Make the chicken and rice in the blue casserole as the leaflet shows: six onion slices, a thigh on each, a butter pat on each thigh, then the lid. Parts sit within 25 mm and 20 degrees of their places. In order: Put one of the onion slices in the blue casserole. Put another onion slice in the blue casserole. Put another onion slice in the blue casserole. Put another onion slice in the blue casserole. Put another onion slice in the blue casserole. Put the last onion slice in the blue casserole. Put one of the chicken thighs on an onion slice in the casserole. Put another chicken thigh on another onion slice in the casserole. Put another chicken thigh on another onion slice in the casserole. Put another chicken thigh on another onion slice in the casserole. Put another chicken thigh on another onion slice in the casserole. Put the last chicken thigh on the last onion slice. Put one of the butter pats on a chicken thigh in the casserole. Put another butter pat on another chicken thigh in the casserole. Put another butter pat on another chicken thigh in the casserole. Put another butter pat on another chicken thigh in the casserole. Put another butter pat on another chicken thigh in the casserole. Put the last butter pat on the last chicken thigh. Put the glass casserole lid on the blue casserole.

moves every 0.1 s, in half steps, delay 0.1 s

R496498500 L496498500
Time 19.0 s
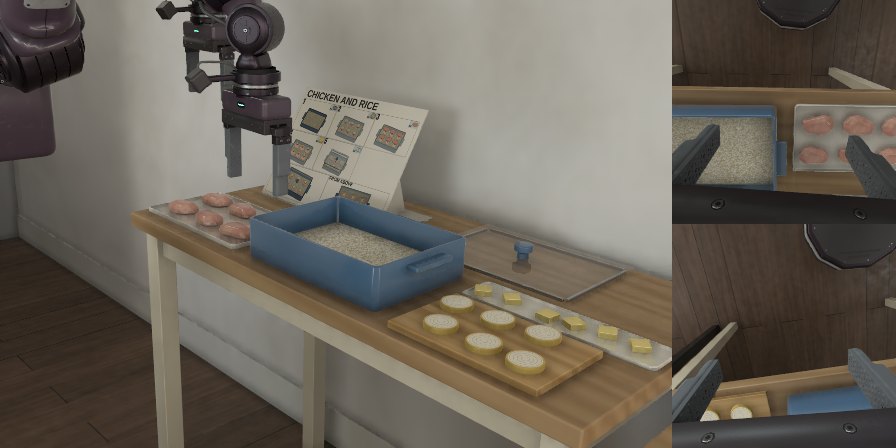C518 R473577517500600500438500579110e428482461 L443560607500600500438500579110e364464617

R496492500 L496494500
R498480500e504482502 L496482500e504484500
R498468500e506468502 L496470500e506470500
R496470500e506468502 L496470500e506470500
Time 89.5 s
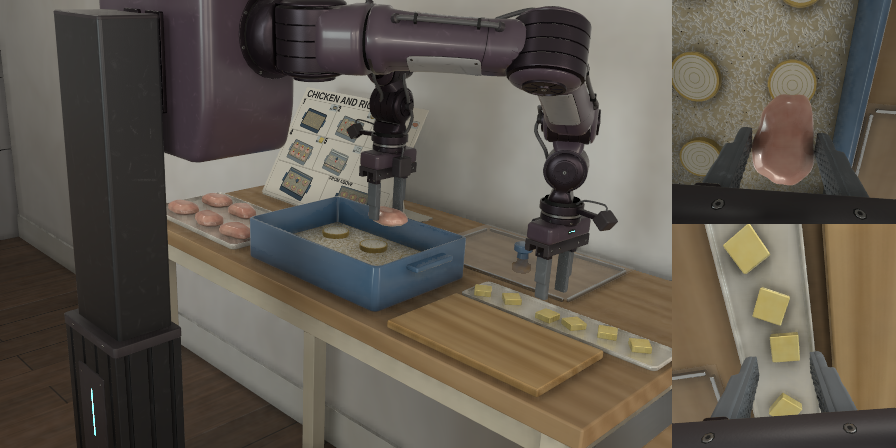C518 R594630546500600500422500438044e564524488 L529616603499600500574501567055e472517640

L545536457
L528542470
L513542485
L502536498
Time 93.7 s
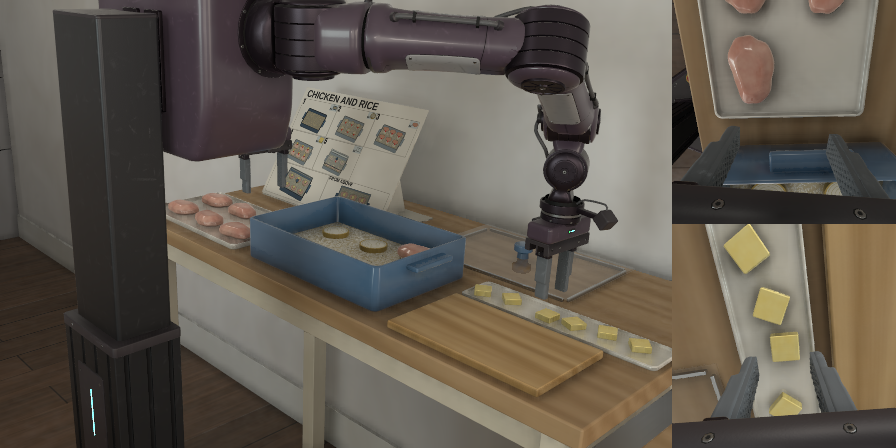C518 R594630546500600500422500438044e564524488 L463614645500600500581500559076e398514664

L414506557502504500500
L414512557502504500500
L416520552
L427532546500502502500
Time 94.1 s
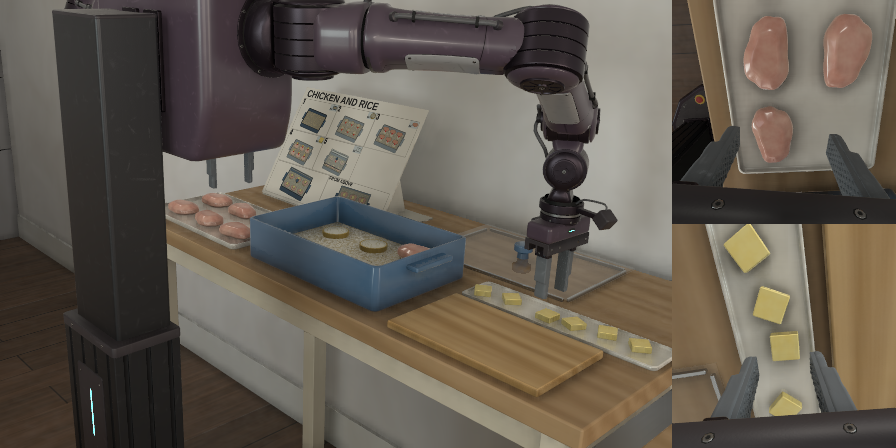C518 R594629546500600500422500438044e564524488 L446616656500600500582500557076e374521654

L443540536500504502500
L464536523
L485528509
L496514500
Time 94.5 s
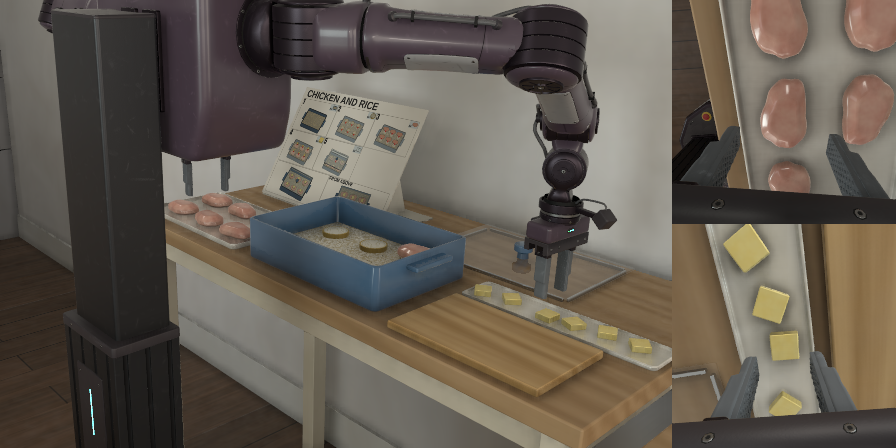C518 R593629546500600500422500438044e564524488 L431624666500600499584501554076e366525648

L500502498
hold
hold
hold
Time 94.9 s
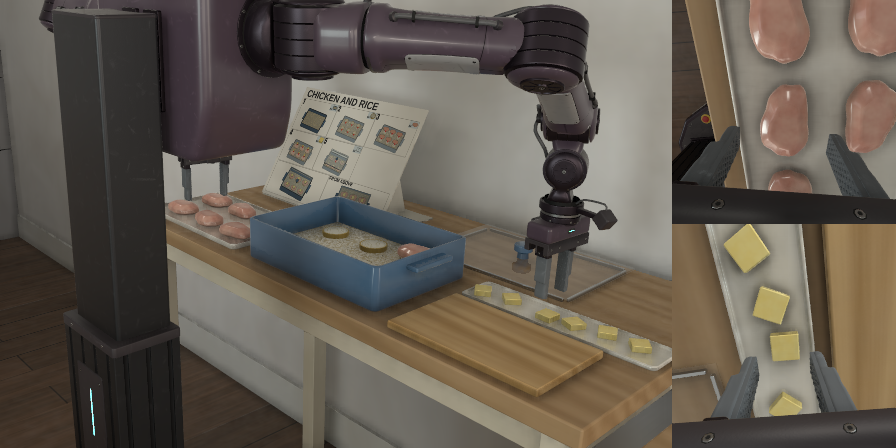C518 R594629546500600500422500438044e564524488 L430626666499600500584501554076e366525648

hold
L502498498
L502498496
hold
L500500498
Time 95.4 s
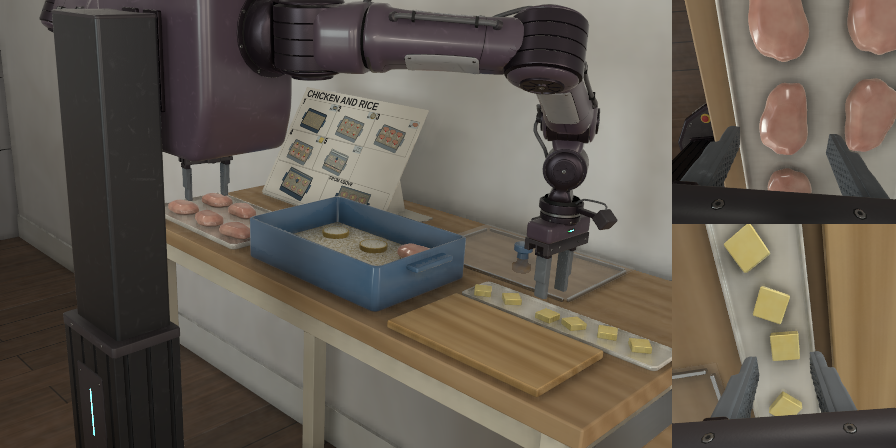C518 R594629546500600500422500438044e564524488 L431626666499600500584501555076e367525648

hold
hold
L498514498
L498532498
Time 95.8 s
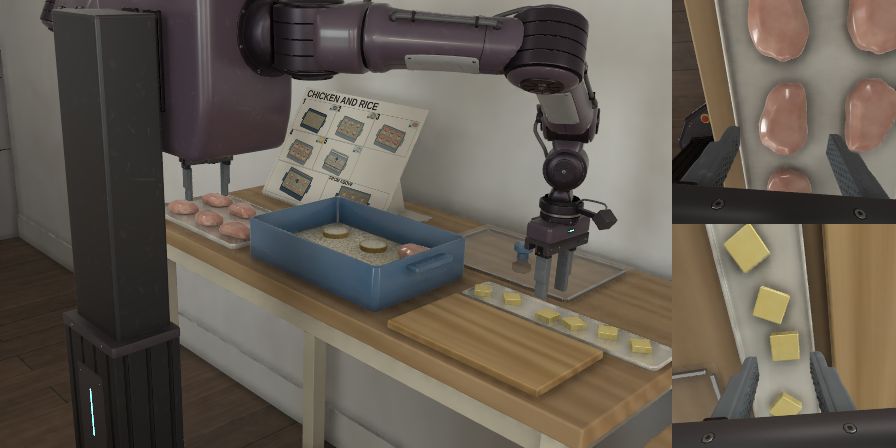C518 R594629546500600500422500438044e564524488 L431627666500600500584500555076e367525649

L498544500500502498500
L498548500
L498536498e517506513
Re500506504 L498520498502500500474e511508507
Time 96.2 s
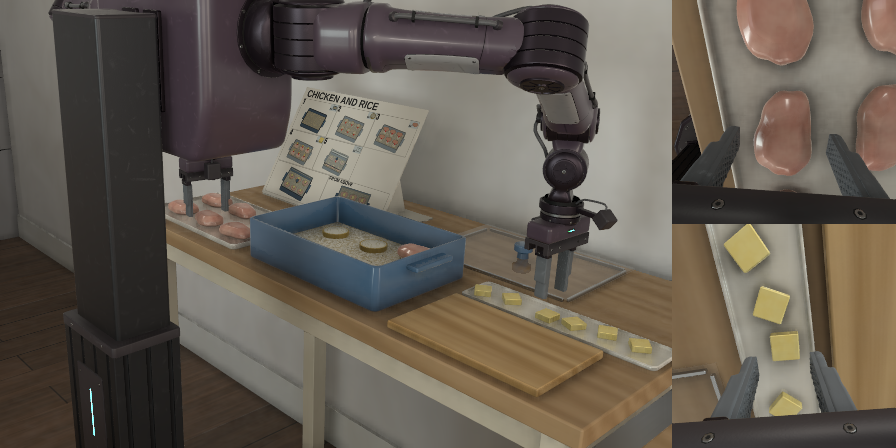C518 R594630546500600500422500438044e564524488 L431637666500600499584500554076e370525652

L500508498
L500502498
hold
L498500498
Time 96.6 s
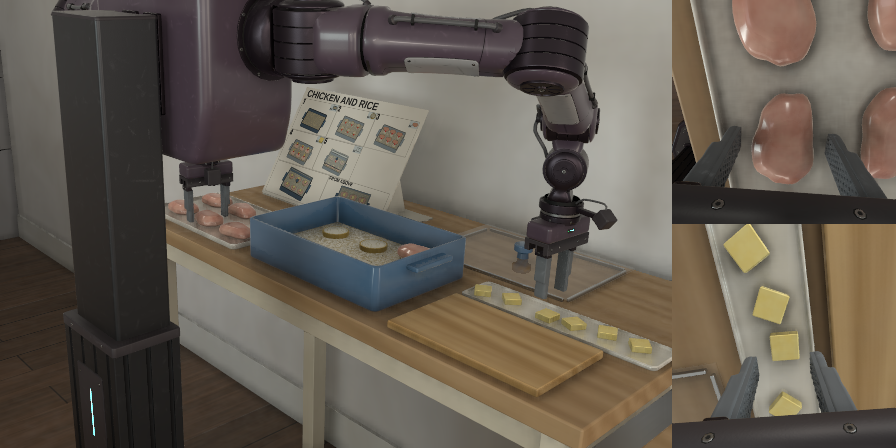C518 R594629546500600500422500438044e564524488 L431639666500600500584500554066e371526652

hold
hold
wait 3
L498482498
L500460496
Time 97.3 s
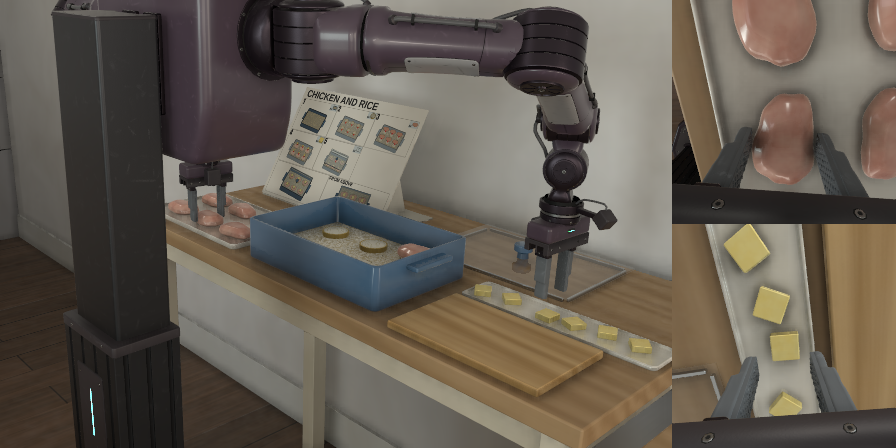C518 R594630546500600500422500438044e564524488 L431639666500600500584500554054e371526652

L509434487500498500500
L520414476
L541420457500496500500
L557438438
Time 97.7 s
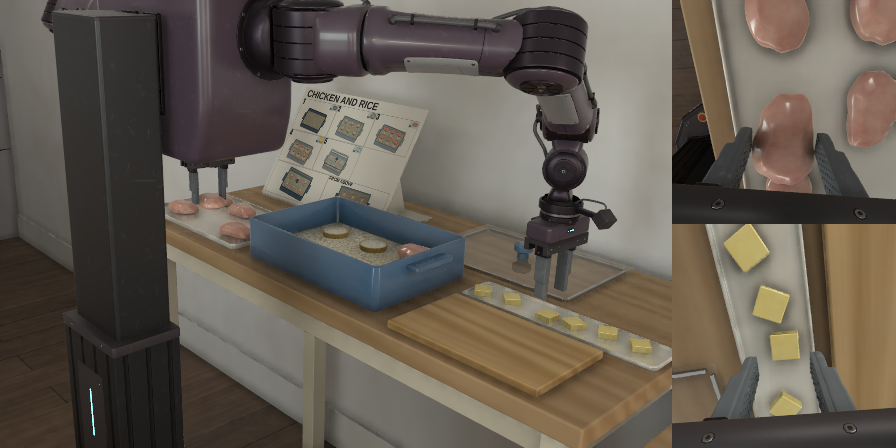C518 R593629546500600500422500438044e564524488 L433625663500600500584499555055e367526649

L569458429498496502500
L575472424
L574484420500496500500
L572492418500496498500
